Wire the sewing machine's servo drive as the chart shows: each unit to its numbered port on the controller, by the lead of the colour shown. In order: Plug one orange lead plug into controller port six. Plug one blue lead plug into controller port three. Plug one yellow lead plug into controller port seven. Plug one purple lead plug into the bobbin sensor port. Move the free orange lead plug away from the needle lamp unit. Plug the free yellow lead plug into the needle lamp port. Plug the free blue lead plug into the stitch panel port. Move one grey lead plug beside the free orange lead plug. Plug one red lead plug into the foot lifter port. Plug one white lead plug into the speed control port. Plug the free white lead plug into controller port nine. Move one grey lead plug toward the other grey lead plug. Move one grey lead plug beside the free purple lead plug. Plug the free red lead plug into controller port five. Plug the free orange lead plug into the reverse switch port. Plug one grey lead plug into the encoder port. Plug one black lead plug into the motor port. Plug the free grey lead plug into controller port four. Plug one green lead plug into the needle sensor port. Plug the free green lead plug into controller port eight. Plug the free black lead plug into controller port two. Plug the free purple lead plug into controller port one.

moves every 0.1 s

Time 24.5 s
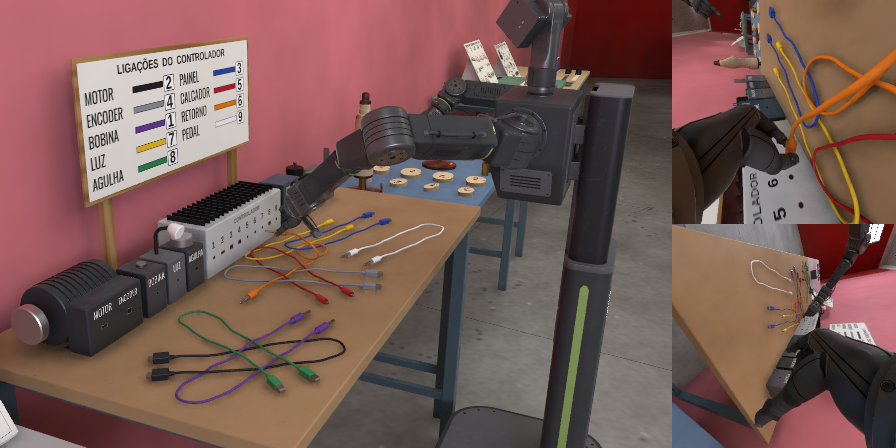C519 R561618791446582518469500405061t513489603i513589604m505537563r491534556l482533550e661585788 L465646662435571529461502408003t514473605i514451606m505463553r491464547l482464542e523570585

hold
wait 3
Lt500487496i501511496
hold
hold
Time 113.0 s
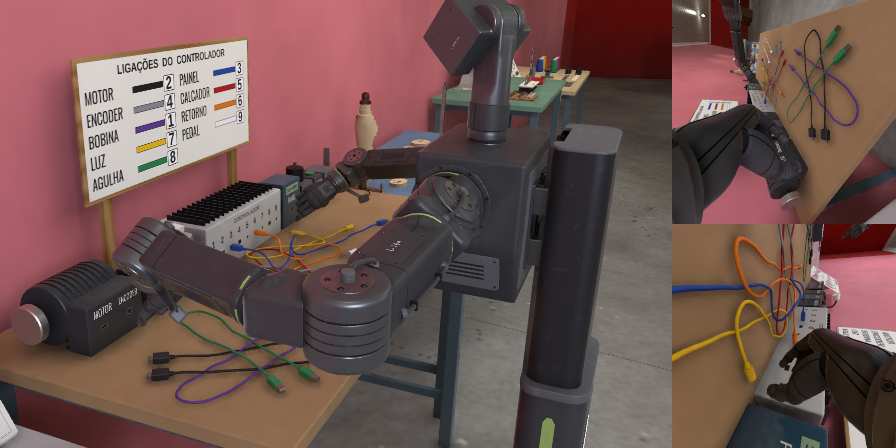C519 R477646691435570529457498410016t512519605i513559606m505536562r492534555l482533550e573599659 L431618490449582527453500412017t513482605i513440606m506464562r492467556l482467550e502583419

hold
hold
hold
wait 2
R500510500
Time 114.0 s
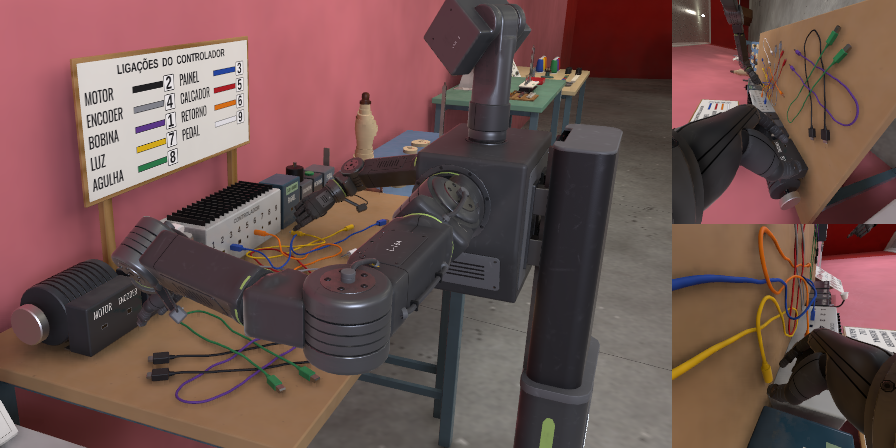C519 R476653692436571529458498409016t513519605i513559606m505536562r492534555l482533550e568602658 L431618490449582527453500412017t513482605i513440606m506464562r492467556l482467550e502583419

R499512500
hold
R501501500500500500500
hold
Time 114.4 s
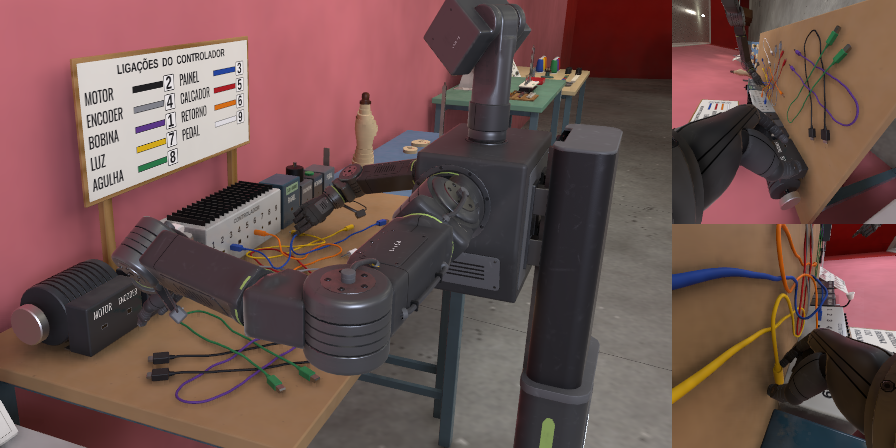C519 R476658692436571529458499409016t512519605i513559606m505536562r492534555l482533550e566604657 L431618490449582527453500412017t513482605i513440606m506464562r492467556l482467550e502583419

hold
hold
Rt501504500i500496500
Rt501507500i500494500
hold
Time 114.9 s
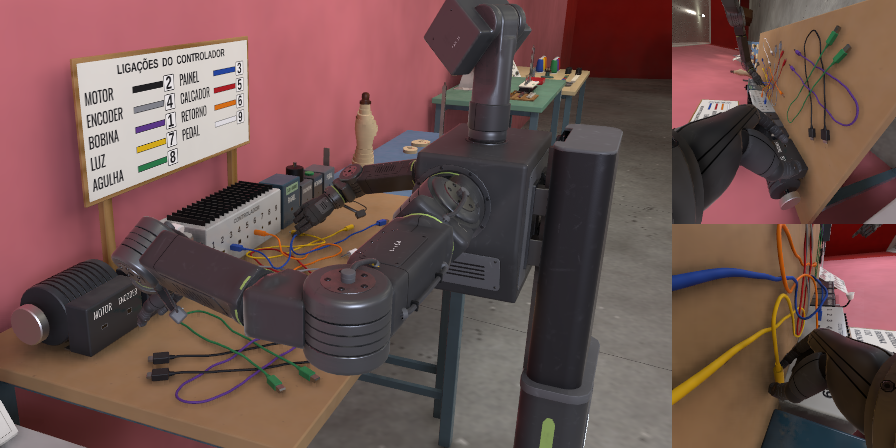C519 R476658692436571529458499409013t512521605i513557606m505536562r492534555l482533550e566604657 L431618490449582527453500412017t513482605i513440606m506464562r492467556l482467550e502582419

Rt501506500i500493500
Rt501506500i501493500
Rt501506500i501493500
Rt501506499i501492499
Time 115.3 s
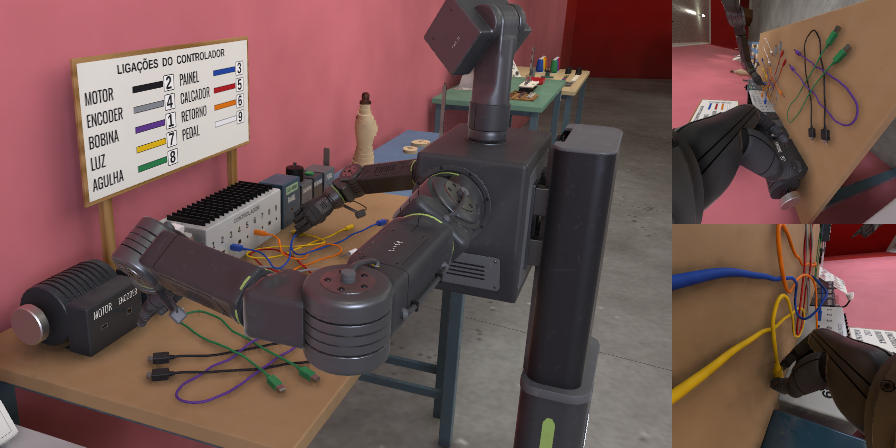C519 R476658692436571529458499409003t512528605i513551607m505536562r492534555l482533550e566604657 L431618490449582527453500412017t513482605i513440606m506464562r492467556l482467550e502582419

Rt501502499
Rt501507498i502490497m500500499r500500499
Rt502513496i503485495m500500497r500500497l500500498
R501500500t502517494i503482493
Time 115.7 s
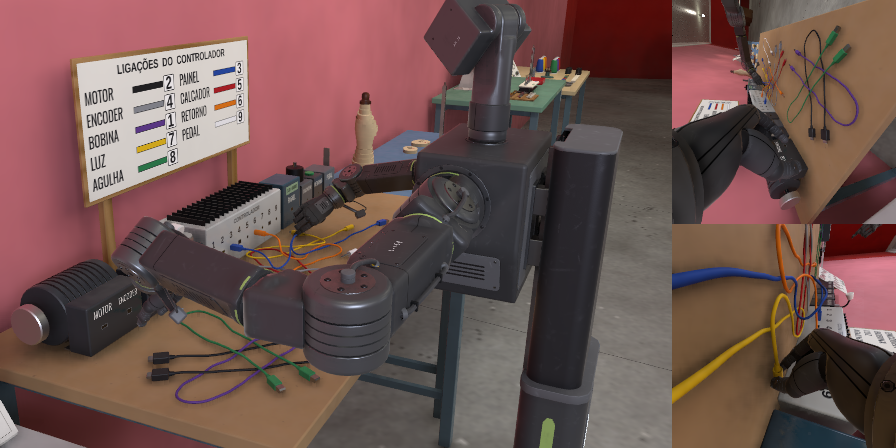C519 R475658692436571529458499409002t512529605i513550606m505537561r492534554l482533549e566604657 L431618490449582527453500412017t513482605i513440606m506464562r492467556l482467550e502582419

Rm500500497l501500498
Rt501517494i503482493m500500497r500500498l501501498
R501498500r500500498
R501495500t502516494m500500497r500500498l500500498
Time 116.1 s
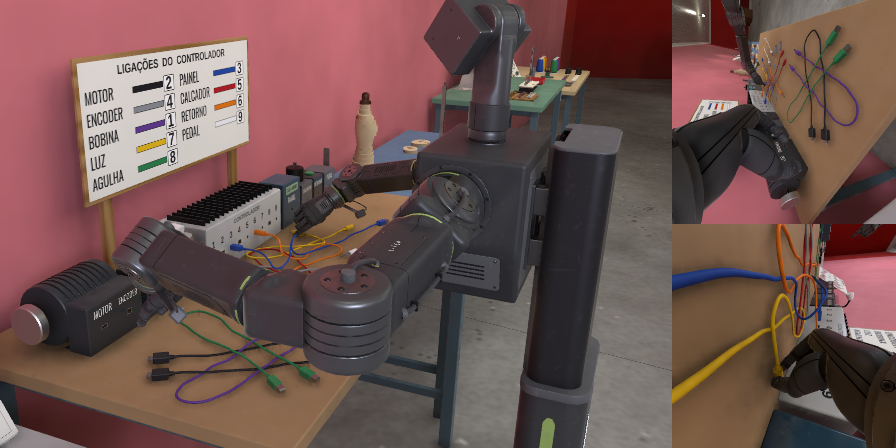C519 R476658692436571529458499409001t512529605i513549606m505537557r492534551l483534546e566604657 L431618490449582527453500412017t513482605i513440606m506464562r492467556l482467550e502583419

R502487500t502514495i503484494r499500498l500500498
R503476499t502509497i502489496m500500497r499500498
R504468498t501508498i502490497r500501498l500500498
R505467497i501491497m500501498l500501499
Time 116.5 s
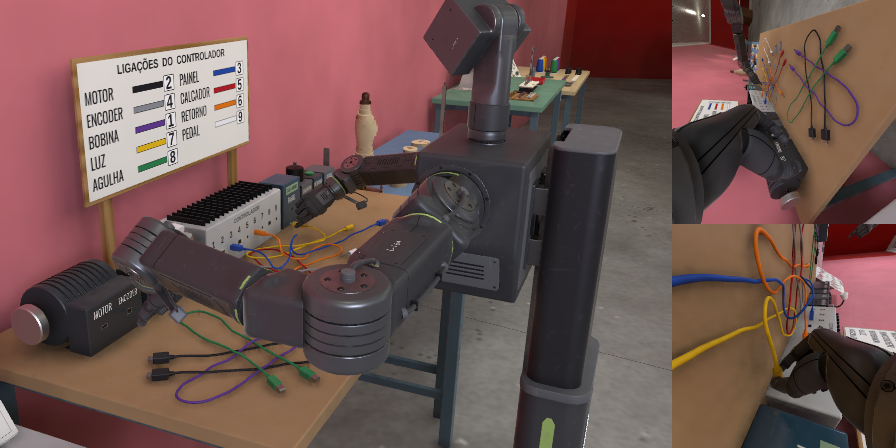C519 R476650692436571529458499409002t512528605i514549606m505537554r492534549l482534544e569601658 L431618490449582527453500412017t513482605i513440606m506464562r492467556l482467550e502583419

R504473497t501510497m500501500r500501499
R503483498
hold
hold
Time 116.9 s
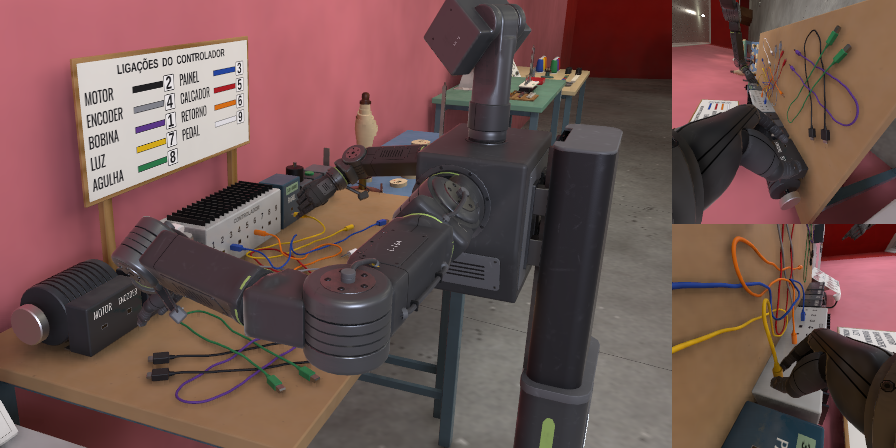C519 R477645691436571529458499409002t512529605i513550606m505538554r492535548l482535544e572598659 L431618490449582527453500412017t513482605i513440606m506464562r492467556l482467550e502583419

hold
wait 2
R498499491500499500500t501511497i502488496
R494499481t501512496i502487495m500500499r500501499
R489499466500498501500l500500499
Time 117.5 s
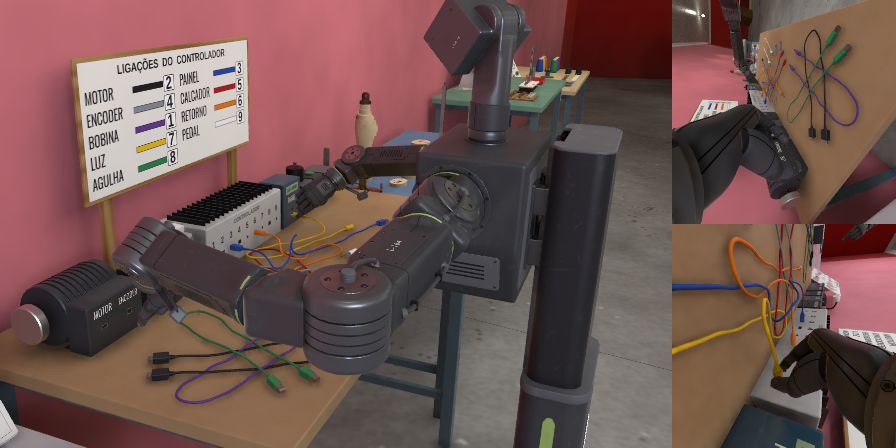C519 R476645689436571528459499409002t512529605i513549606m505538554r492535548l482535544e572598659 L431618490449582527453500412017t513482605i513440606m506464562r492467556l482467550e502583419

R486498454500498501500i502487496e508497501
R483498449500497501500t501513496i502488496m500500499e504496501
R482499450499497501500t502515495i503486495
R484502463t502517494i503483493
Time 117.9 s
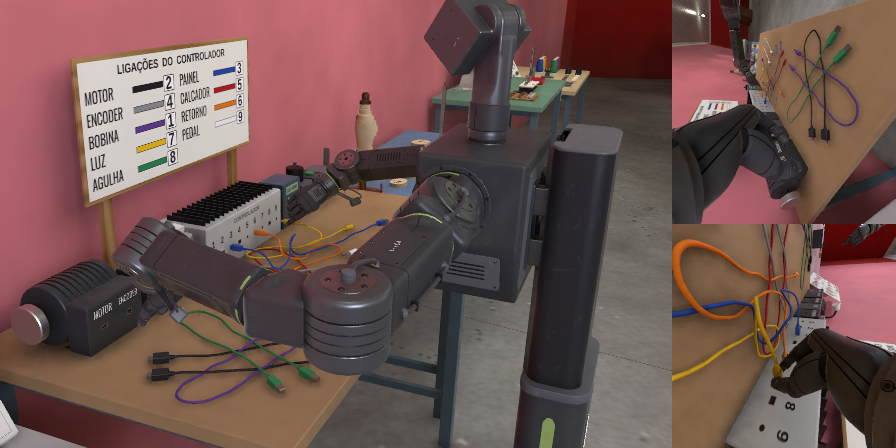C519 R471645674435571527461499408002t512529605i514549606m506538553r492536547l482535543e574597660 L431618490449582527453500412017t513482605i513440606m506464562r492467556l482467550e502583419

R487504477t502515495i502485495
R491504489t502513496i501488496
R495502495
hold
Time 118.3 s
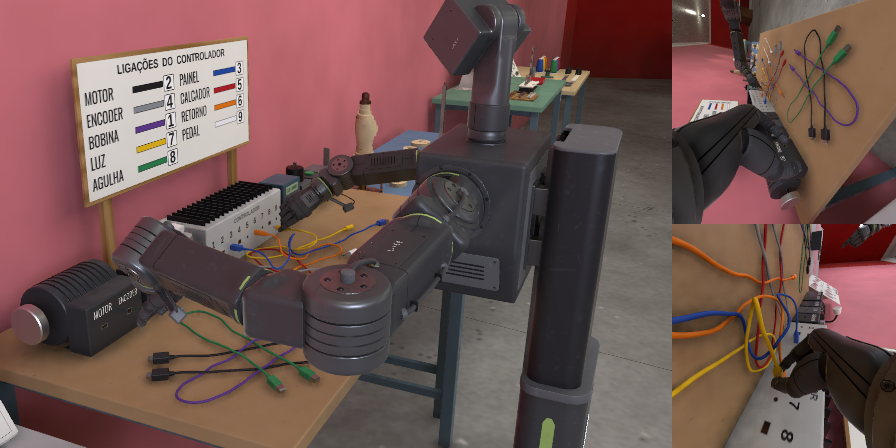C519 R467646668434571526462498408002t512529605i513549606m506538553r492536547l482535543e572598659 L431618490449582527453500412017t513482605i513440606m506464562r492467556l482467550e502583419

R500500499
hold
hold
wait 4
R495501504500502501500
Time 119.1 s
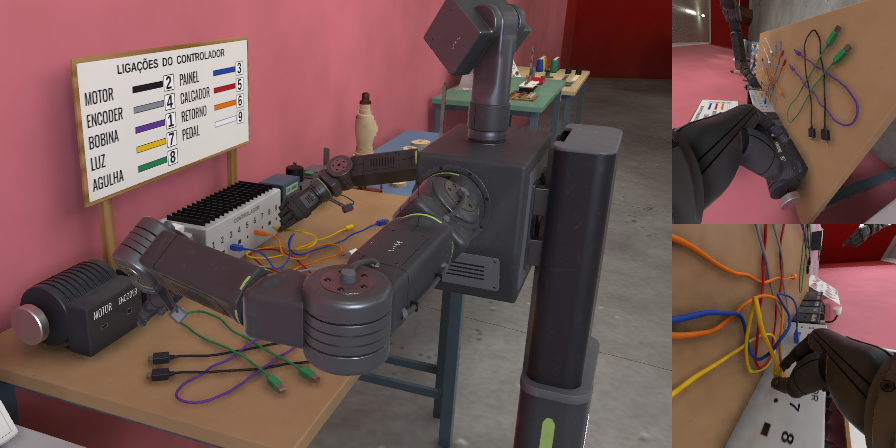C519 R467646668434571526462498408002t512529605i513549606m506538553r492536547l482535543e572598659 L431618490449582527453500412017t513482605i513440606m506464562r492467556l482467550e502583419

R489504508501504501500
R485506511501505502500
R485506511501505502500
R489504508t504515495i503486495
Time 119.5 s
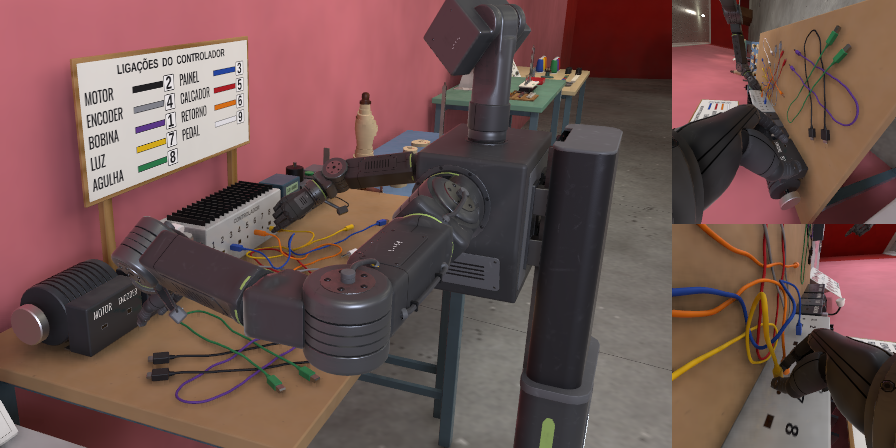C519 R462648671434569529458498409002t512529605i513549606m506538553r492536547l482535543e568600658 L431618490449582527453500412017t513482605i513440606m506464562r492467556l482467550e502583419

R494502505501502501500t503513496i502488496r500501499
hold
Rt503513496
hold
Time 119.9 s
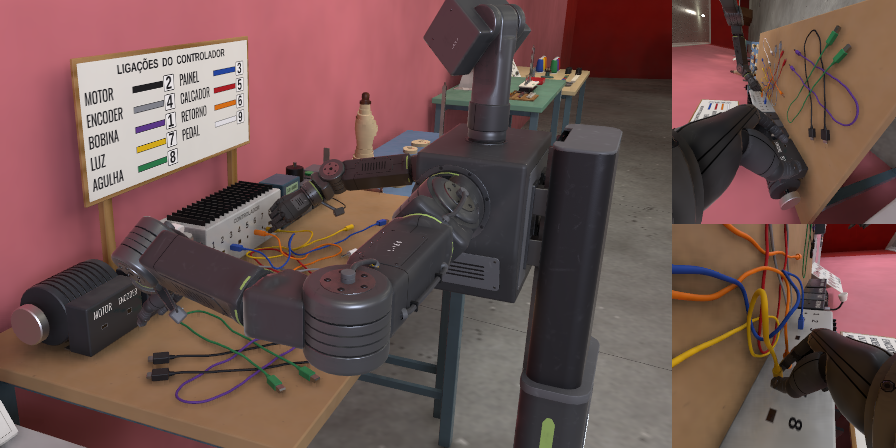C519 R461649673434569530456498410002t512529605i513549606m506538553r492537547l482535543e566601658 L431618490449582527453500412017t513482605i513440606m506464562r492467556l482467550e502583419

hold
hold
hold
hold
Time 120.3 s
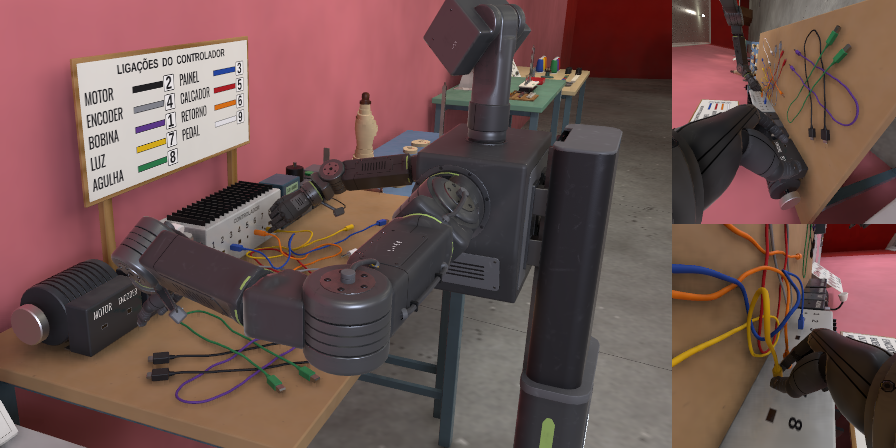C519 R461649673434569531456498410002t513529605i513549606m506538553r492537547l482535543e566601658 L431618490449582527453500412017t513482605i513440606m506464562r492467556l482467550e502583419

hold
hold
hold
hold
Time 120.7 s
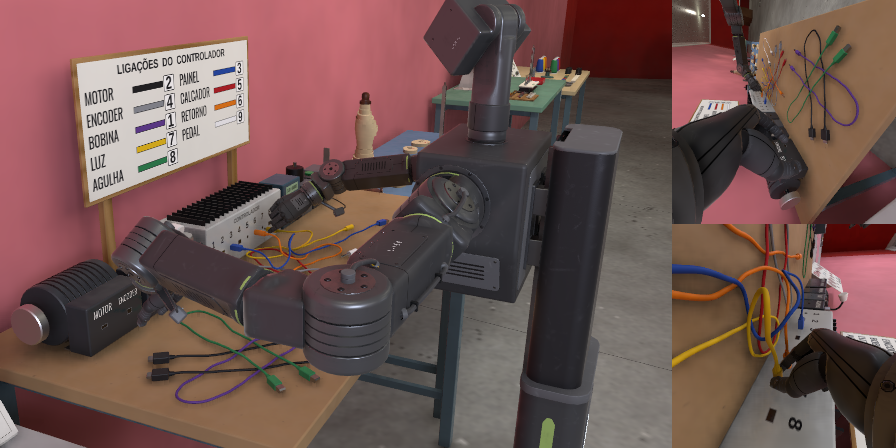C519 R461649673434569531456498410002t513529605i513549606m506538553r492537547l482535543e566601658 L431618490449582527453500412017t513482605i513440606m506464562r492467556l482467550e502583419

hold
hold
hold
hold
hold
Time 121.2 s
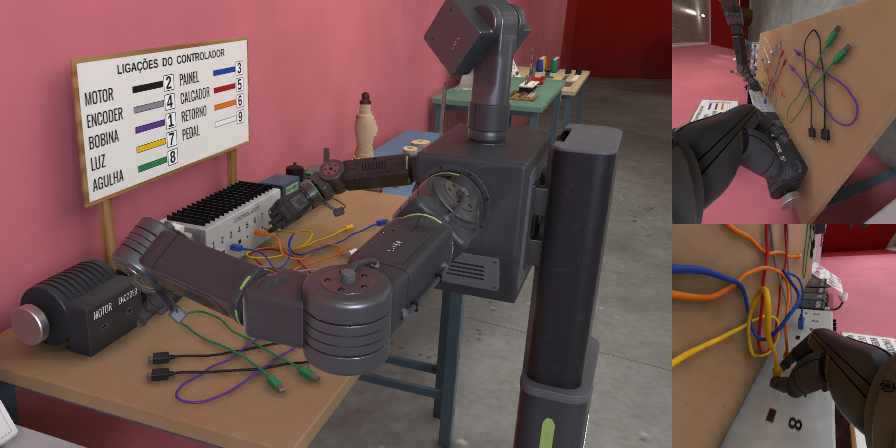C519 R461649673434569531456498410002t513529605i513549606m506538553r492537547l482535543e566601658 L431618490449582527453500412017t513482605i513440606m506464562r492467556l482467550e502583419

hold
hold
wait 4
Rt501513496
hold
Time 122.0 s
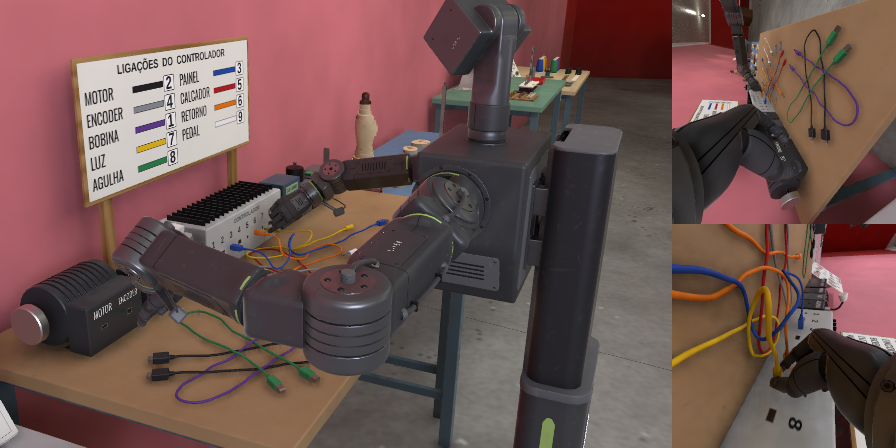C519 R461649673434569531456498410002t513529605i513549606m506538553r492537547l482535543e566601658 L431618490449582527453500412017t513482605i513440606m506464562r492467556l482467550e502583419

hold
hold
hold
hold
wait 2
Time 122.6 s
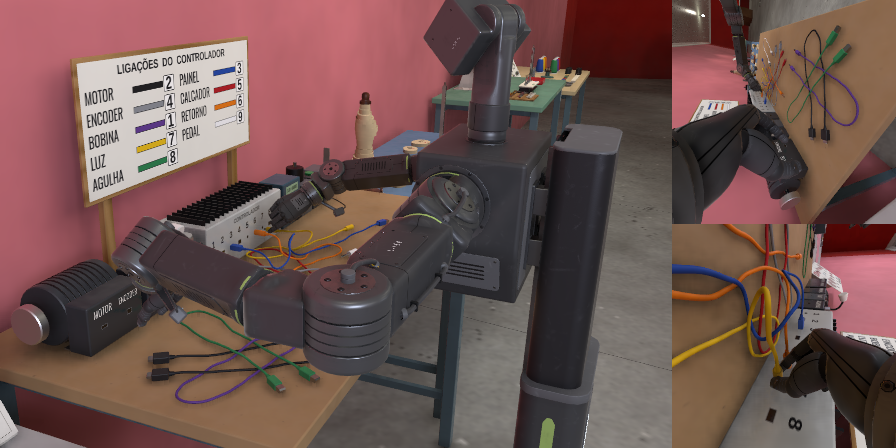C519 R461649673434569531456498410002t513529605i513549606m506538553r492537547l482535543e566601658 L431618490449582527453500412017t513482605i513440606m506464562r492467556l482467550e502583419

hold
hold
hold
hold
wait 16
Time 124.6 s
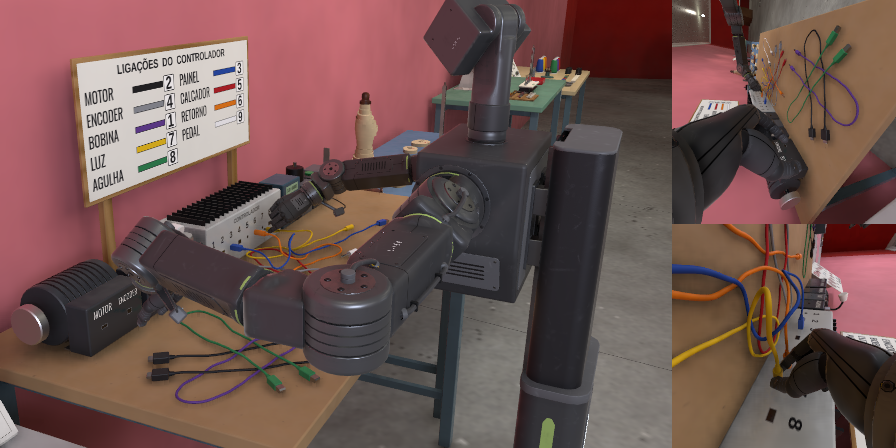C519 R461649673434569531456498410002t513529605i513549606m506538553r492537547l482535543e566601658 L431618490449582527453500412017t513482605i513440606m506464562r492467556l482467550e502583419

hold
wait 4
Rt500513496
hold
hold
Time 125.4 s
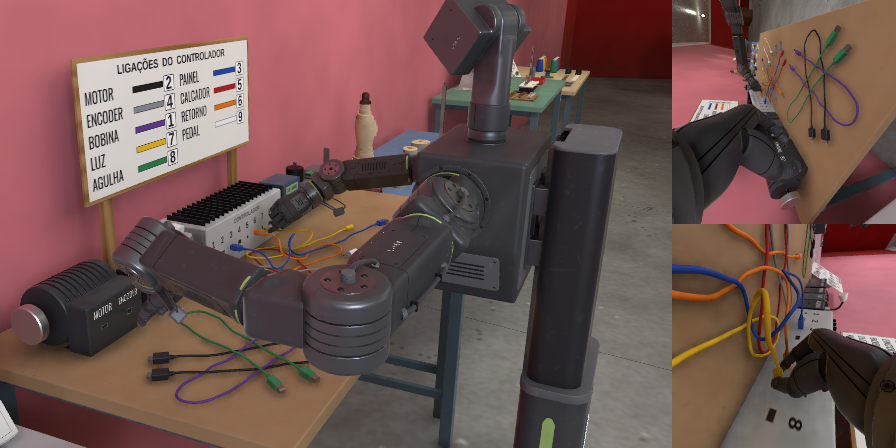C519 R461649673434569531456498410002t511529605i513549606m506538553r492537547l482535543e566601658 L431618490449582527453500412017t513482605i513440606m506464562r492467556l482467550e502583419

hold
hold
hold
hold
Rt503513496
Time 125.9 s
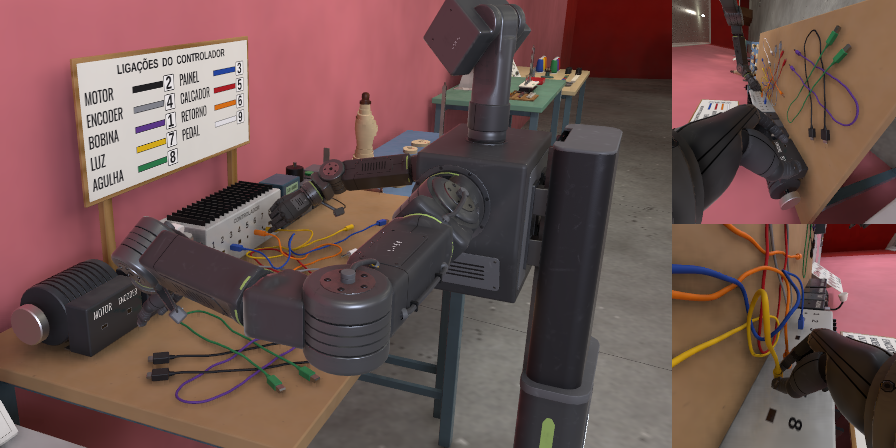C519 R461649673434569531456498410002t511529605i513549606m506538553r492537547l482535543e566601658 L431618490449582527453500412017t513482605i513440606m506464562r492467556l482467550e502583419

hold
hold
hold
hold
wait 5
